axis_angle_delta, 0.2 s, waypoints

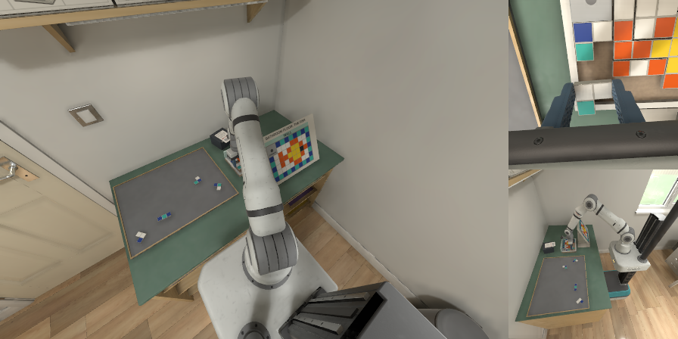R 582 -206 64, -1 1 -100, 5 -100 -1, 43. Base. Head -36 51. Camera -15 106 827, 51 -37 -78, -58 -81 0

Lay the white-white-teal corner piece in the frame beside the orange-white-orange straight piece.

position: -0.3 -5.3 -0.2; rotation: -0.42 -0.06 -0.91 1.7; gripper: 4.0
base: 0.0 0.0 0.0
